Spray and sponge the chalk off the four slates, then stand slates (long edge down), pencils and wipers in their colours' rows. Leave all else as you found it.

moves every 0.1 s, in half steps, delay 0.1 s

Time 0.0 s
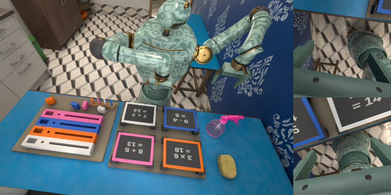C552 R521643370500600500402500521110e451585385 L611628378499600500402499521110e647561440

hold
R499496502 L499496502
R499486502e502482507 L501486503e494480506
R501472503e504464514 L501474503e491462508
R501460504498500499500e507452519 L501462504498500499500e494450506
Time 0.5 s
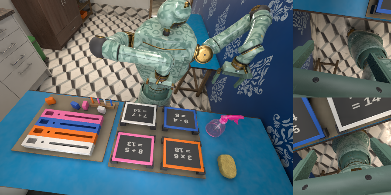C552 R521641370500600500402500521110e451584386 L611626378499600500402499521110e646560441

R501454504e506448521 L501454504e494448504
R499446502e506446521 L499446502e494446506
R500452500e507450519 L499452502e494450504
R500462500e506458514 L499462502e500454500
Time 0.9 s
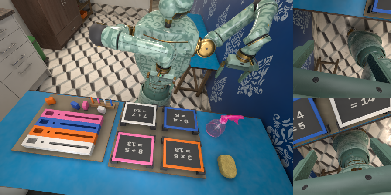C552 R521630370500600500402500521110e452572390 L611615379500600500402500521110e644548442

R500460500e506456514 L500460500e500454500
R500458500e506456514 L500458500e500456500
R499462502e506460514 L499462502e502458501
R499466502e505462512 L500464500e503458499
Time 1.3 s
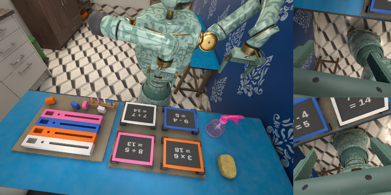C552 R521622370500600500402500521110e453562394 L611607379500600500402500521110e644538442

R500460500e506458513 L500460500e503456499
R500458500e506456514 L500458500e502454501
R499458502e506456513 L500458500e500456500
R500462500e505460512 L500462500e501458498
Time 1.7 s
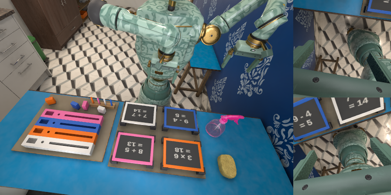C552 R521613370500600500402500521110e455553397 L611598379499600500402500521110e644529442

R500464500e505462510 L500464500e503458499
R500462500e505460510 L500462500e503458499
R498458499e506456513 L500458500e501456498
R498458499e506456513 L500458500e501456498
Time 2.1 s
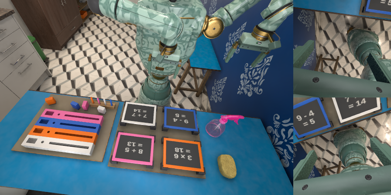C552 R521605370500600500402500521110e456545399 L611590379500600500402500521110e644520441

R500460500e505460510 L498460499e501456496
R500468500e506462508 L498466499e502458492
R498478499e504470506 L500478500e502466492
L500490500502500501500
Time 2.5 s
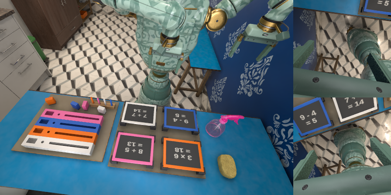C552 R521597370500600500402500521110e457536402 L611582378500600500402500521110e645510441

hold
L498498499500500500500
L500498500
hold
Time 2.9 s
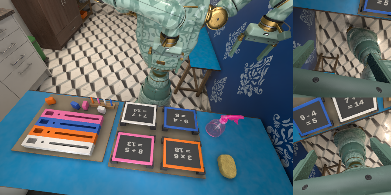C552 R521597370500600500402500521110e457534402 L611582378499600500402499521110e645508440

hold
R502500501
R509500505503502497500
R518500510506506489500
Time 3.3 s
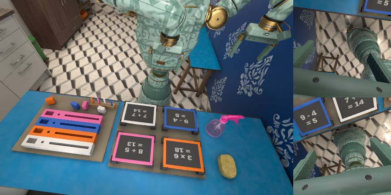C552 R521597370500600500402500521110e457534402 L611582378499600500402499521110e645508440

R529502515510510482500e492510498
R538502520514514477500e493514496
R549498524518518470500e490524493
R558492529522522465500e485528493
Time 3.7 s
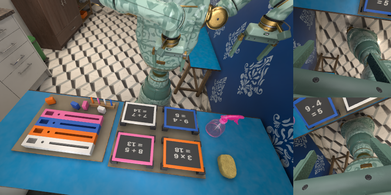C552 R530597374518598510406514532110e455538400 L611582378499600500402499521110e645508440

R564484531527526460500e483534493
R572474531536532455500e482540492
R577460529543538451500e480548491
R576442524550544449500e479548493
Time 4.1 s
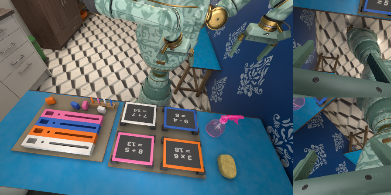C552 R545592381550583525424529558110e452546399 L611582378499600500402499521110e645508440

R571426514559548446500e477556495
R563412501568550444500e473560498
R547400484579552443500e475566498
R529390461590554443500e473564504
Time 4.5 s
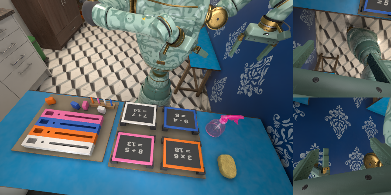C552 R557577383582547532456517588110e449555398 L611582378499600500402499521110e645508440

R507388439600552444500
R483394415611550443500
R457412392617548443500
R433436376622542440500e476572517
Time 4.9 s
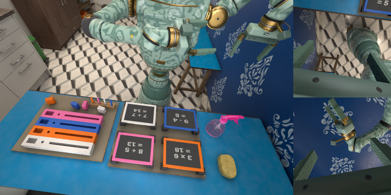C552 R558554368599493511487454588110e444569399 L611582378499600500402499521110e645508440

R412464369626536440500e476570522
R396498366631530439500e479572525
R388528372630524437500e480570529
R386562384628520434500
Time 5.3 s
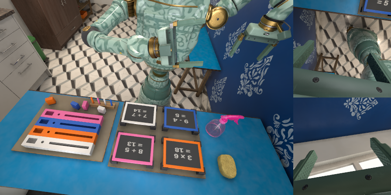C552 R539549339587466464471406519110e438583403 L611582378499600500402499521110e645508440

R387588401626516433500
R396608425623512432500
R404624446621510432500e488560538
R417632471614508434500e492560539
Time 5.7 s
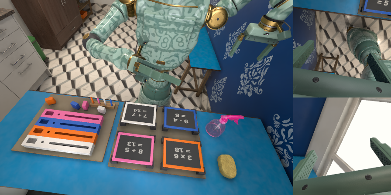C552 R517568319568482429432448448110e434594410 L611582378499600500402499521110e645508440

R431632493609504434500e492552539
R446622512602502436500e492544537
R457610528595500438500e490538537
R466596540588500442500e490534537
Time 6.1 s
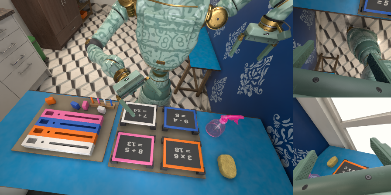C552 R501598319566515426428542444110e431608420 L611582378499600500402499521110e645508440

R474582548581498444500e491530535
R481566553574496446500e493526534
R484550556569494449500e494522532
R487536555561492453500e495520530
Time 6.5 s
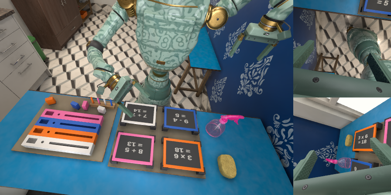C552 R496613330577526441456588482110e429614428 L611582378499600500402499521110e645508440

R487524553554492456500e495518528
R489514549546492460500e496516526
R490506543539492464500e495512522
R492502539533492469500e496510518
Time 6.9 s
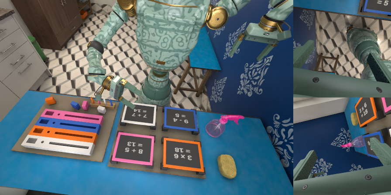C552 R494617339586522454481597512110e428617433 L611582378499600500402499521110e645508440

R492500533529492474500e499510516
R491496527524494478500e500508513
R493496521516496484500
R494496517510496489500
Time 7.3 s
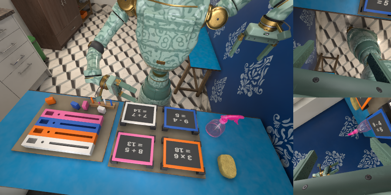C552 R492617346591515462498595532110e427619437 L611582378499600500402499521110e645508440

R496498511507496492500
hold
hold
hold
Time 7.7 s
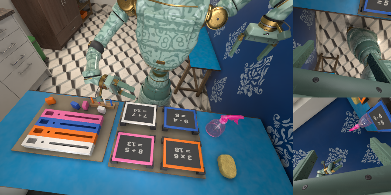C552 R491617348593512465501593536110e427619438 L611582378499600500402499521110e645508440

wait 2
B498498507
B494494522
B491490536
B490488540
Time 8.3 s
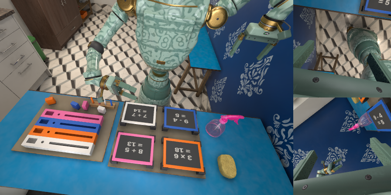C552 R495617347594512469500593536110e427619434 L614582383499600501401499517110e645508448

B492491531
hold
hold
R503504497500500500460 L502504494499502502460 B500500500
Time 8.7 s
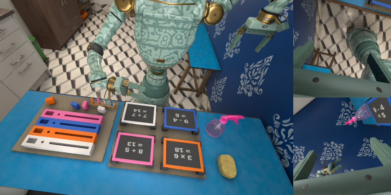C552 R501617348596512475497593535110e428619430 L617582393499600500400499510110e644508457

R511516497500500500460 L500514487499510508460e535532484
R522532497500500500460 L501528477500520519471e563564468
R538552487502502501460 L506550456499532529500e576592453
R548568482502502501460 L507568439497540535500e575612442
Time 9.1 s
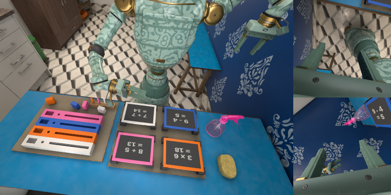C552 R505622347596512475497593535040e432622429 L618586389490599500403490520061e655520451

R548574482500500500470 L504578436492544533500
R542568486 L501580439485542529500
R532550491 L497584442478538522500
R521532494499502502500 L495590444473532519500
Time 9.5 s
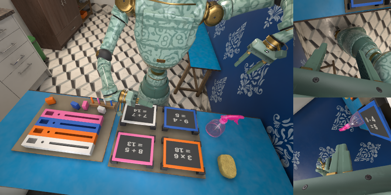C552 R514635344596512475498593536000e441626427 L619601376469595500416472547061e665539442

R511516497 L489594448464520514500
L485592455457510509500e518628516
R499498502 L477584461452498506500e509666537
L474576462450486505500
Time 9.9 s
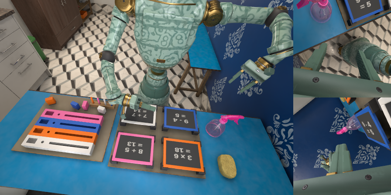C552 R517640343596512474497593536000e444627426 L617623365457588480429481567061e670573442

L478566464449474507500
L477554467449468509500
L477542467450464511500e434650573
L479532466453460516500e410650570
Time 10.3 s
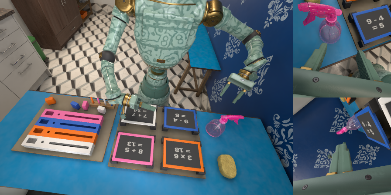C552 R517640343596512474497593536000e444627426 L613636358460575448419498559061e665598453

L483522463457460518500e391638559
L488518460458460518500
L490508465465466516500
L493504477475474511500
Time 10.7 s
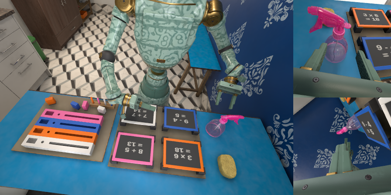C552 R517640343596512474497593536000e444627426 L610642350473549417405502533061e643627464

L496500486486486506500
hold
hold
hold
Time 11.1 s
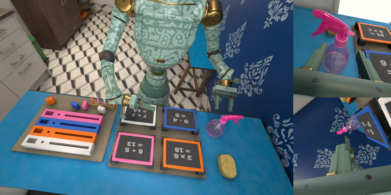C552 R517640343596512474497593536000e444627426 L609643347481538409402500521061e630635467

hold
hold
L497506478499498502500
L494514454499496502500
L491518443500496500500
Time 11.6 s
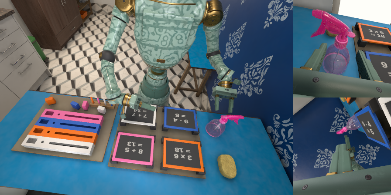C552 R517640343596512474497593536000e444627426 L608644343481537409402499520061e629636465

L490520446
L490516453500498500500
L493512462500498500460
L496508480500500500460
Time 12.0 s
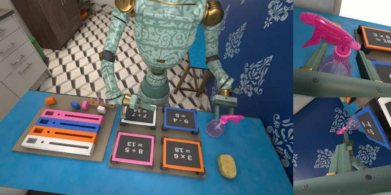C552 R517640343596512474497593536000e444627426 L607648331483538409402499518043e624639452

L497504495500500500460
L499502502500500500490
L499498502500500500490
R500500500 L495476503505504504490
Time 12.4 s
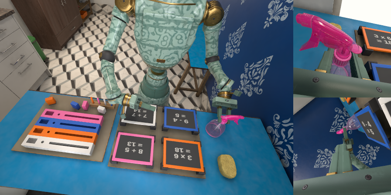C552 R517640343596512474497593536000e444627426 L606648330483538409402500518031e624639451

L488450505510510507500
L465432510519520512500
L439430518524532516500
L422440526526540517500e554454444
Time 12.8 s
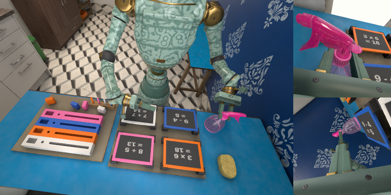C552 R517640343596512474497593536000e444627426 L599636332467547418406488531031e634633444

L415458529526542517500
L410472532524544518500
R502500501 L411482536521544519500
R516500497 L414490538521546519500e498484455
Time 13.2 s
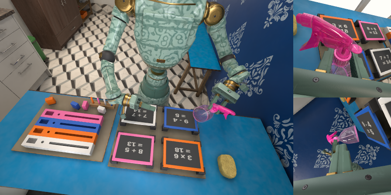C552 R517640343596512474497593536000e444627426 L582630337441553438420471552031e640626436

R533502494 L416494538521546519500
R552504489 L421498538519546521500
R564504485 L425500537518544523500
R568504486 L429502538518544523500
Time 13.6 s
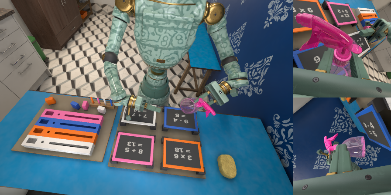C552 R527641341596512475498593536000e451628423 L563630346416547474450450570031e636624424

R563504487 L433504539518546523500
R547504490 L438506537516544522500
R532500491 L443504534516540522500
R516500497 L455504528513532519500
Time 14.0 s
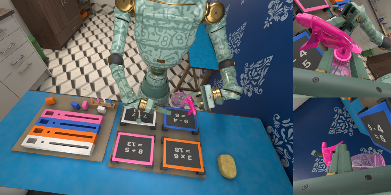C552 R538641338596512474498593536000e459627419 L549631353406533508483435574031e627624415

L470502520508524513500
R501498503 L486500510504512506500
L494498504
hold
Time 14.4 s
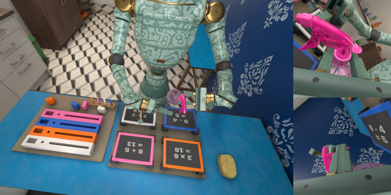C552 R538641338596512474498593536000e460627419 L545632355406527520495432573031e623624412

hold
R525502493
R552504487
R565504487
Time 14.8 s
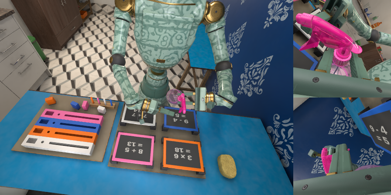C552 R544642337596512474498593536000e465626417 L545631355406527519495432573031e623624412

R557504491
R540500498
R525496508
R510486535
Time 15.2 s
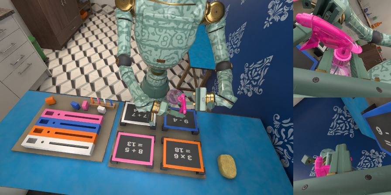C552 R553642336596512474498593536000e471625415 L545632355406527519495432573031e623624412

R498476558500502500500 L497498501
R477480551500506500500 L480500504500506500500
R453490527500508500500 L459500504498510499500
R427500504501514498500 L435504500498514499500
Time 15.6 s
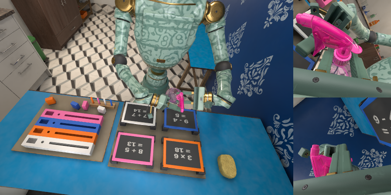C552 R550640343594513470498593536000e463630422 L542631358407526524499431572031e622624411

R408508487501518498500 L415504502498518499500
R393510480499522497500 L405502507498520499500
R388510483498522499500 L404500511498522499500
R391506494500522500500 L407500514497522501500
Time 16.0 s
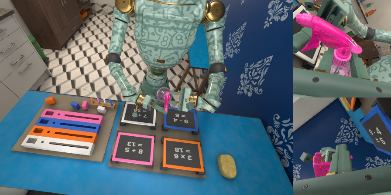C552 R529642339589512456505593536000e453632429 L524632359411527538509431571031e609622403

R396502504500522500500e440500548 L414498514497522501500
R419500510500518500500 L433498512500516500500
R448496513500512500500 L455498509501510498500
R485486533500506500500 L480498504
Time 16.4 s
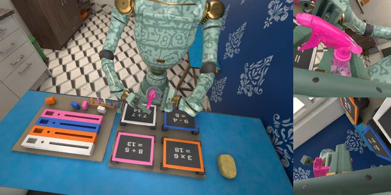C552 R510643340582513444510593535000e441632438 L507632361417527550520432570031e592617396

R511478558 L496498505500502500500
R518484569 L503502524
R516496568 L504504545
R515508572501498498500 L508506568e539552548
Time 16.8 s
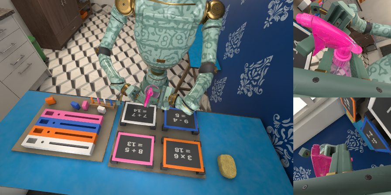C552 R509640350580513442510593535000e434632446 L506632366419527552522431569031e590617396

R512516575 L510508585500498500500e544556560
R508520578503496499500 L511508598
R507520578 L511508602502500501500
R510518587503498499500 L511508602
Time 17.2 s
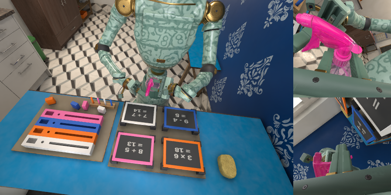C552 R510644367581513443511593536000e429632461 L508634387418527551519430569031e602631411

R511512592 L511506598
R510506575 L508502578504502501500
R509502556 L506502552e514516536
R514490555 L504502527
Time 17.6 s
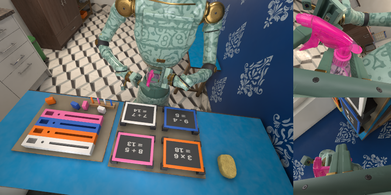C552 R511646383581513443511592537000e427631474 L509635403418526551520430568031e607636422

R523476560503498499500 L505500510500500500500
R541478543503494499500 L522500497501494498500
R561490513501488498500 L546502487500488500500
R585502485501480498500 L572504479498480499500
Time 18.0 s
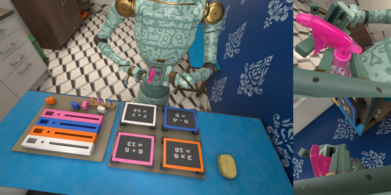C552 R516643390582514444510592538000e424628476 L513634406418525551519428567031e610636424

R603508468500476500500 L588504476498476499500e578494550
R612510460498474499500 L598504477498474499500e582488560
R613510461501474498500 L597502481498474499500e579480561
R614506472500474500500 L596500482498476499500e577474560
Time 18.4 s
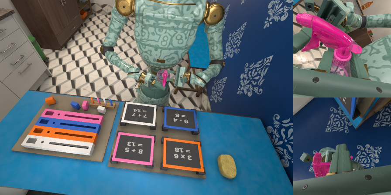C552 R540646382591513461504592539000e441638457 L534635401409526533505429570031e630634438

R608502484500476500500 L591498485500478500500e568472557
R587498492500482500500 L573498490502484501500
R558496502500488500500 L549498493500490500500
R526486529 L522498497500494500500
